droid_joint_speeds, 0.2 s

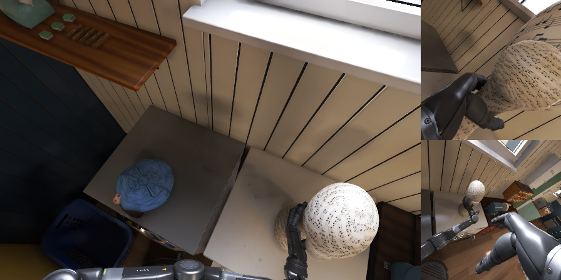R joints 163 1 -86 45 -67 115 -129, 304 6 1505, 0 0 -100, 100 0 0, 96, tips 15 -12 123, 21 106 124, 4 106 125, -13 107 122, -28 104 102. L joints 69 -14 -25 30 -71 -77 172, 761 165 1095, 97 26 -1, 26 -97 -3, 88, tips 14 4 124, 21 -101 125, 4 -97 127, -13 -98 123, -28 -101 104. Torso joints 293. Camera 430 189 1803, 13 45 -88, 95 -32 -2

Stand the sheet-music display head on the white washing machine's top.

[0.00, 0.00, 0.00, 0.00, 0.00, 0.00, 0.00, 0.00, 0.000, 0.000, 0.000, 0.000, 0.000, 0.000, 0.000, 0.000, 0.000, 0.000, 0.000, 0.000, 0.000, 0.000, 0.000, -0.01, 0.01, 0.00, 0.00, 0.00, 0.00, 0.01, 0.23, -0.001, 0.032, 0.002, -0.003, -0.028, -0.003, -0.003, -0.021, 0.001, -0.002, -0.015, -0.002, 0.000, -0.007, -0.005, 0.000]
